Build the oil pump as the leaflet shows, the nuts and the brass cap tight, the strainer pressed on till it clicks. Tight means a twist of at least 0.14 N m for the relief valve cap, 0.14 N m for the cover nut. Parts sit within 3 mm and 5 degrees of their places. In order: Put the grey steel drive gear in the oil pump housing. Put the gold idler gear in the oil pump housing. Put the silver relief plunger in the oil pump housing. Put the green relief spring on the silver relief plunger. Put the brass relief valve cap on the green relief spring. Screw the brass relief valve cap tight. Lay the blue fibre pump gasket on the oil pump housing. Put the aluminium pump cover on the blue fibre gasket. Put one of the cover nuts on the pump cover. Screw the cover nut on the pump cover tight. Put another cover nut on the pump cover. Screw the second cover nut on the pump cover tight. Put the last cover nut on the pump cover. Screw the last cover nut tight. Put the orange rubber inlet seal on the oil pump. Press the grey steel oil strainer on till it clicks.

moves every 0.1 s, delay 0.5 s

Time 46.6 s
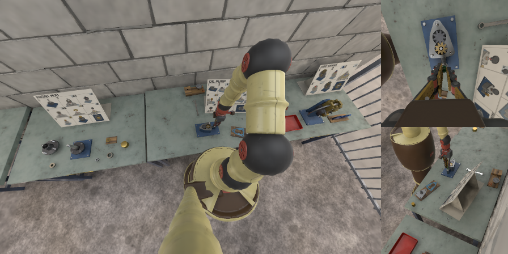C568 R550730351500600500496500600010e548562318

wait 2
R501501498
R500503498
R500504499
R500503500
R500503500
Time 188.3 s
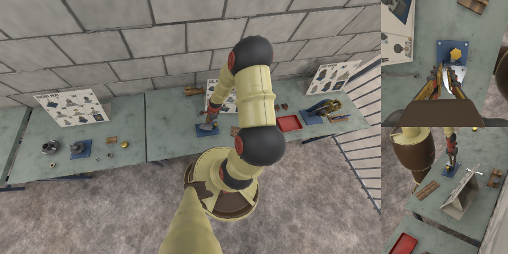C568 R538732356500600500519500402013e540563323

R500499499500500500507
hold
R500499499500497500500
R501498500500477500500
R502498500500456500500
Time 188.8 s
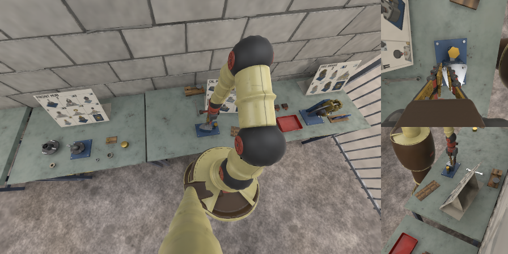C568 R538732356500600500511500401013e540563323

R502498500500446501500
R501499499500445501500
R501499499500445500500
R501499499500444500500
R501498499500444500500
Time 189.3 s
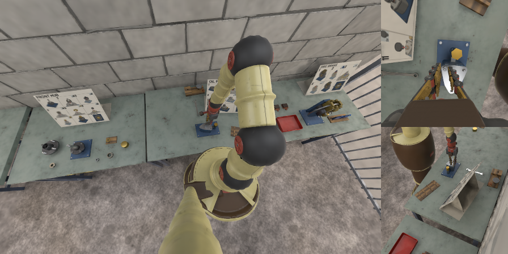C568 R538731356500600500534500406020e540563323

R501498499500444500500
R501499499500444500500
R501499499500445500500
R500498499500445500500
R500498499500444500500
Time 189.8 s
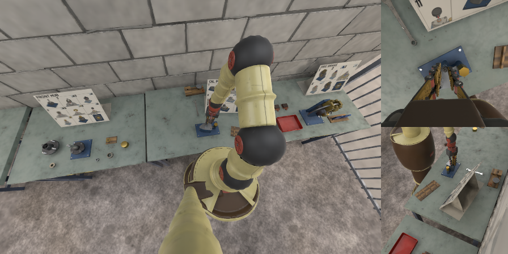C568 R538732356500600500598500482020e540563323

R501499499500444500500
R501499499500444500500
R501499499500445500500
R501498499500445501500
R501498499500444501500
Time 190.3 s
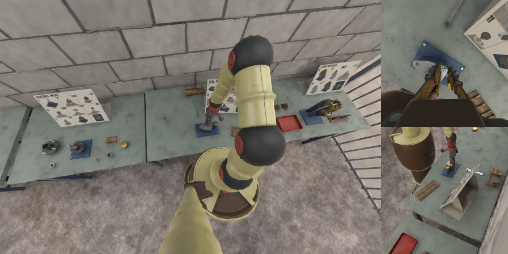C568 R538731356500600500565500576020e540563323

R501499499500444500487
R501499500501444500500
R501498501500448500500
R501498500500468500500
R501499500500489500500
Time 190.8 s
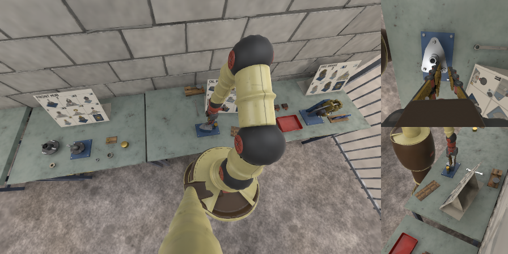C568 R538731356500600500467500594020e540563323

hold
hold
hold
hold
R500498501501519500500
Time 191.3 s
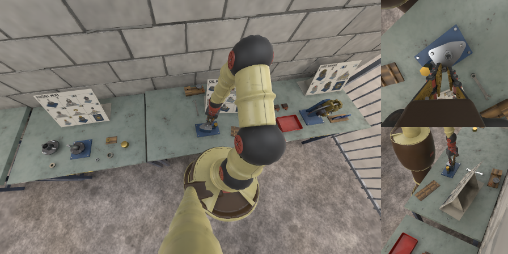C568 R538732356500600500409501540013e540563323

R500498501501537500500
R500498501501544500500
R500498500501543501500
R499498499501533501500
R499498499500522500500
R498498500500517500500
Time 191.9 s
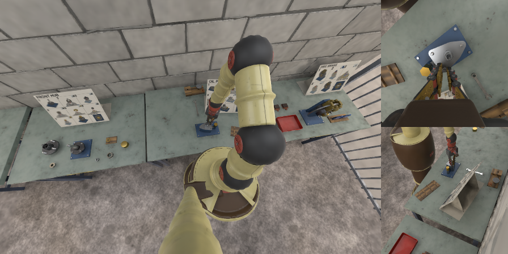C568 R538732357501600500413501549012e540563324

R498498500500516500500
R498498500501516500500
R499498500501518501500
R499498500500527501500
R499498501500537501500
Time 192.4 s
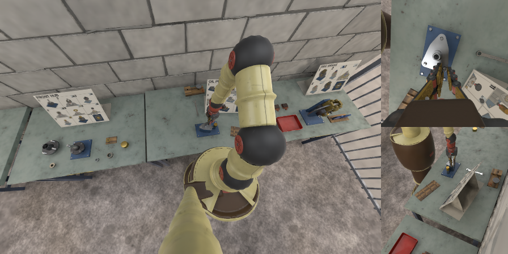C568 R538732356500600500459500591013e540563323

R501499499500492500500
R501499498500475500500
hold
hold
hold
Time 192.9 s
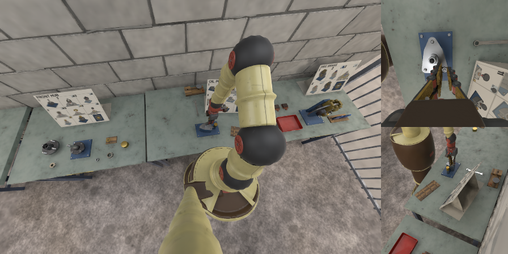C568 R538732356500600500492500600013e540563324

R501498499500511500500
R501498499500522500500
R501498498500526500500
R501498498500524500500
R500499498500515500500
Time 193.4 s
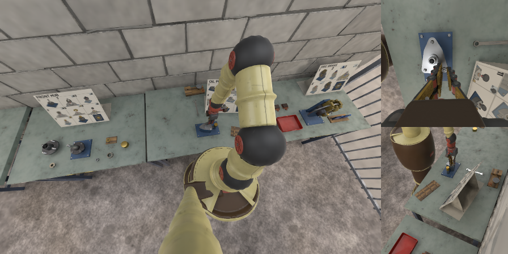C568 R538732356500600500485500599012e541563323

R500499499500506500500
hold
hold
R501498498500510500500
R500498498500518500500
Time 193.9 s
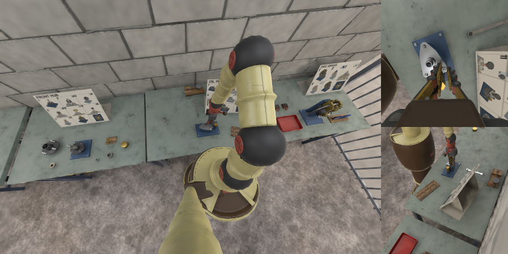C568 R539732356500600500518500598013e540563323

R501498498499513500500
hold
R501498498500501500500
hold
hold
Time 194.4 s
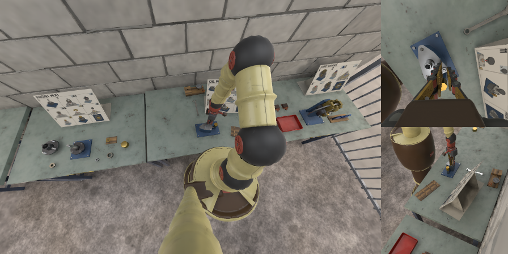C568 R539732356500600501529499596012e540563323

R501498498500510500500
R501498498500518500500
R501499498499513500500
R501499498499505500500
hold
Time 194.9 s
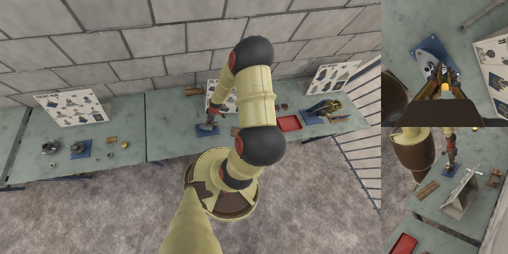C568 R539732356500600500540499592012e540563323

hold
R501499498500510500500
R501499498500518500500
R501499498500513500500
hold
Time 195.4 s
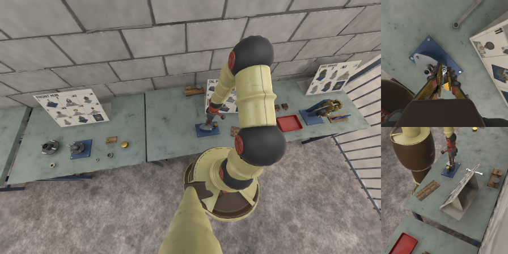C568 R538732356500600500555500583012e540563323

hold
R501499498500509500500
R501499498500517500500
R500498498500513500500
hold
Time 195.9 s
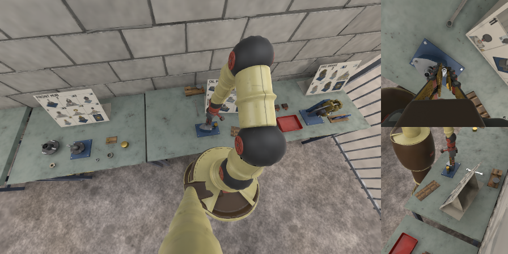C568 R538732356500600500569499573012e540563323

hold
R500498498499511501500
R500498498500519501500
R500499498500514500500
hold
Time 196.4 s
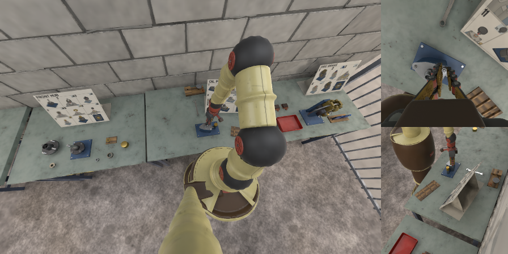C568 R538732356501600501580499560012e540563322

hold
hold
R500499499500500500500
hold
hold
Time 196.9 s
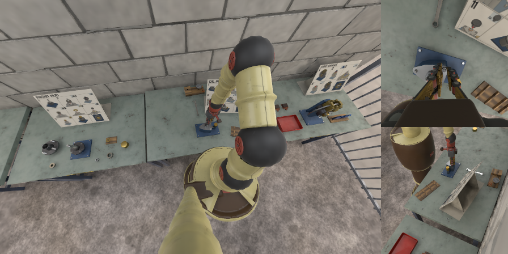C568 R538732356500600501589499545012e540563322

hold
hold
hold
hold
hold
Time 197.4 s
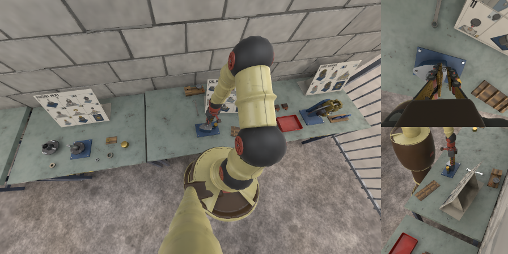C568 R538732356501600500589499545012e540563323

R500499499500500500514
R500499499500500500508
hold
hold
R501498500
hold
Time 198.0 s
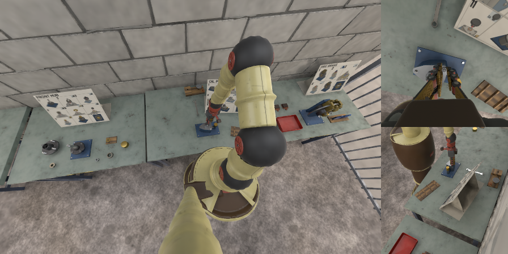C568 R538732356501600500589499545012e540563323

hold
hold
hold
hold
hold
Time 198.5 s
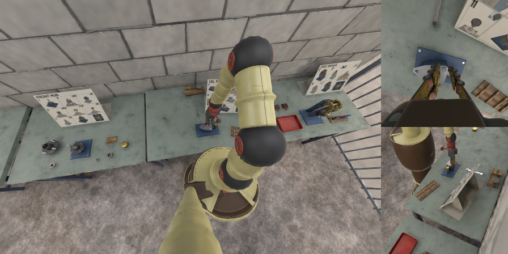C568 R538732356501600500589499545024e540563323

hold
R501499499500500501500
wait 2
R501498499
R501492499
R501484499
R502478499500501500500
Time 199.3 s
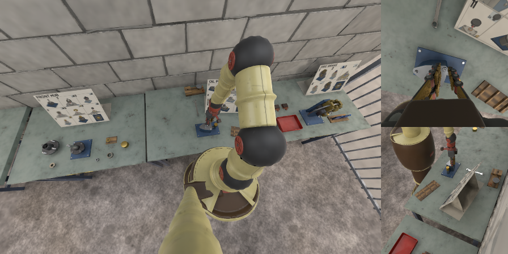C568 R539732356500600500590500545020e540563323

R506476500500502500503
R520478501500506500500
R536481501499510500500
R552488503499514500500
R562494503500516500500
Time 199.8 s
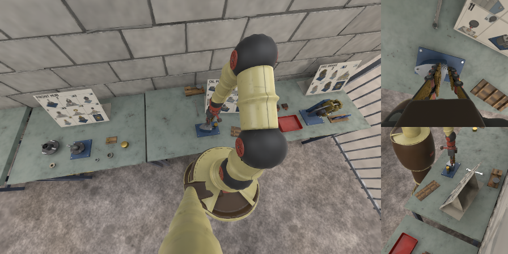C568 R539728356500600500590500545020e541561320

R566500503500517500500
R567503503500518499500
R566505503500517499500
R565507502500516499500
R565510502500515498500
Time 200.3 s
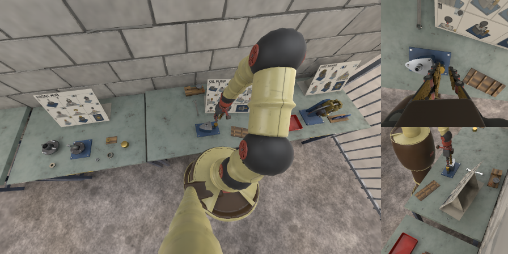C568 R556719357500600500596500528023e550554315

R565512502500514498500
R564513503499513498500
R564514503500512499500
R563516502500511499500
R562518502500511498500
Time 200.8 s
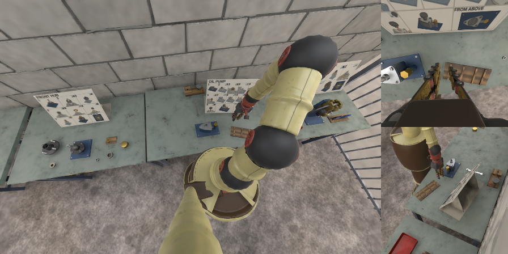C568 R591722359498600500600502497023e570558315

R561520503500510498500
R559523502500509498500
R553524502500507498500
R543524501500506498500
R529519501501504498500
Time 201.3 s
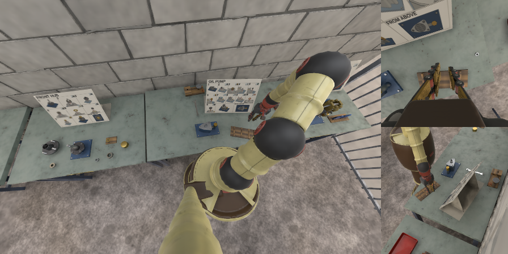C568 R626730360498600500597502475023e591570317

R516512500501502499500
R506505500
hold
hold
hold
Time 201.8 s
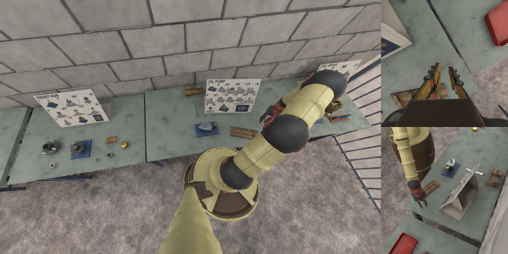C568 R653743361499600499592501461023e608587318

hold
hold
R499498499
R498498499
hold
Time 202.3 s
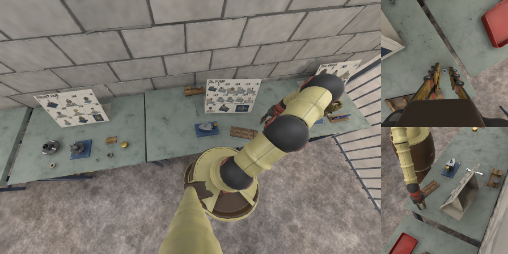C568 R656745361499600500592500460023e612591319

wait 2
R499498498500498500500
R498499497500494500500
R498500496500490500500
R498502496500487500500
R498502496500486499500
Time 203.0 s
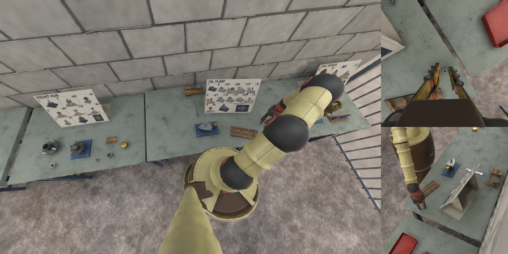C568 R656746361500600500592500460023e611591319

R498503495500486499500
R498502495500486500500
R498503495500487500500
R499503497501487500500
R498504497500487500500
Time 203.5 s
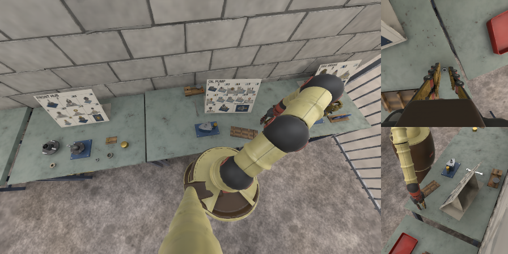C568 R656747360500600500597500476023e611592319

R499504498500490500500
R499504499500495500500
R499503499500498500500
R499501499
R499500499
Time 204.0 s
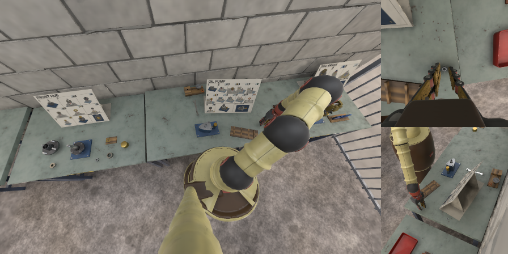C568 R655749359500600500600500501023e612593319

R499500499
R499498499500500500497
hold
hold
R499498499500500500509
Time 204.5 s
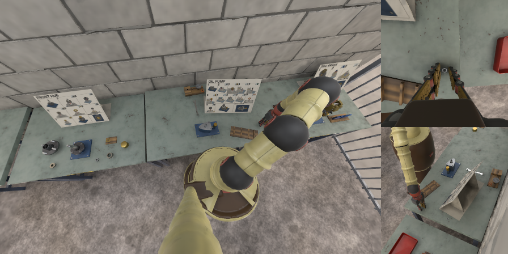C568 R655752358500600499600500509023e612595319

hold
hold
R500498499501500500486
hold
hold
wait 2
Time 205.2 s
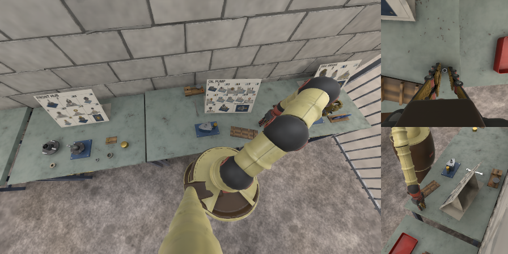C568 R655752358500600499600500509020e612595319

hold
hold
hold
hold
hold
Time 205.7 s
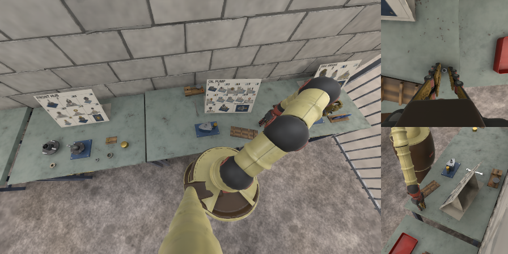C568 R655752358500600500600500509018e613595319

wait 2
R499492499500499499500
R497484499500498499500
R491475498500492500500
R482468496500484501500
R469464494500476500500
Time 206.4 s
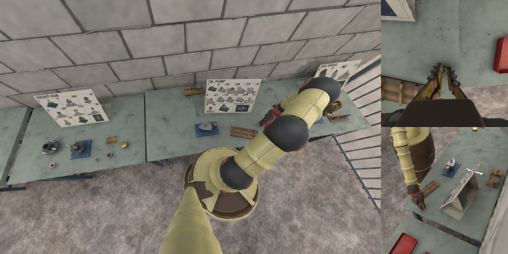C568 R655752358500600500600500509011e613595319

R457464492500471500500
R448468491499469501500
R444472491499468501500
R442477490499467501500
R442480491499466501500
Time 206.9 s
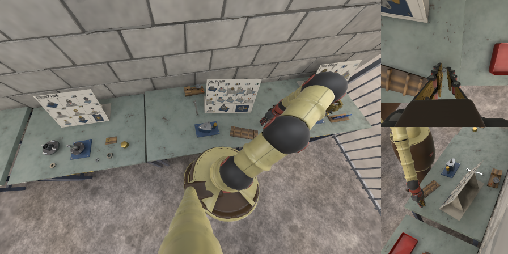C568 R651743358500600500598500522011e608586317

R440483490499465502500
R439486490500465502500
R439488490500464501500
R439489489500463501500
R438490490500462501500
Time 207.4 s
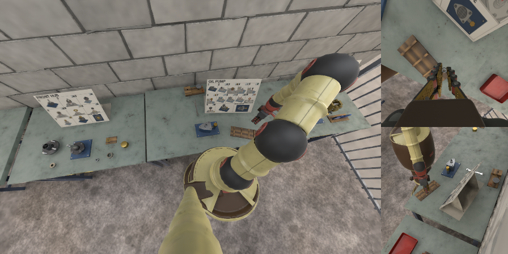C568 R625727354501600500570499572011e591567313

R438493490500460501500
R438495489499459502500
R438497490499457502500
R439500490500455502500
R440503490500454502500
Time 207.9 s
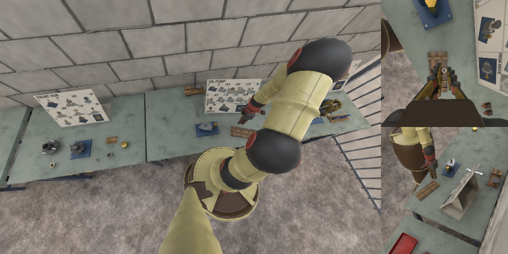C568 R593720350501600500510500600011e572556310

R447507491500456502500
R456511492499460501500
R471515495500469501500
R485516497500478502500
R495516498500488502500
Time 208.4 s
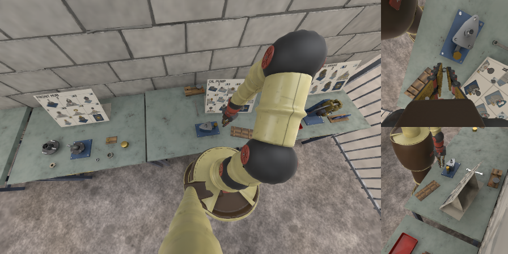C568 R560718345501600500436501577011e553551308

R500513499
R501507500
hold
hold
hold
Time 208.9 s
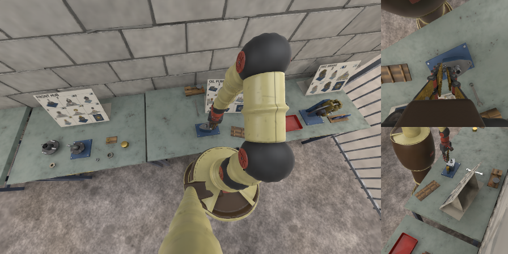C568 R540724343501600500403501523011e542555312

R501499499
hold
R502499499
R502499499
R502499499
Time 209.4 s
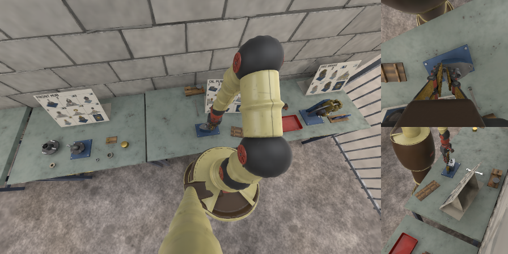C568 R540728342500600500402500519011e541558315

hold
hold
hold
R501500499
R501502499
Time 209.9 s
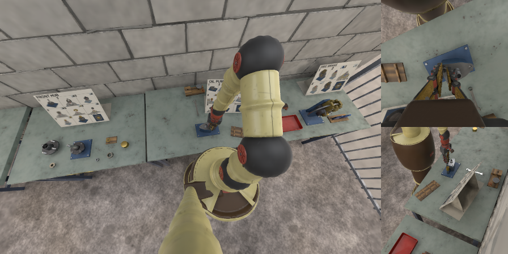C568 R540729342500600500402500519011e541559316

R501503499
R501502500500503500500
R501500500500518500500
R501500499500533500500
R500500500501540500500
R500500499500542500500
R500499499500542500500
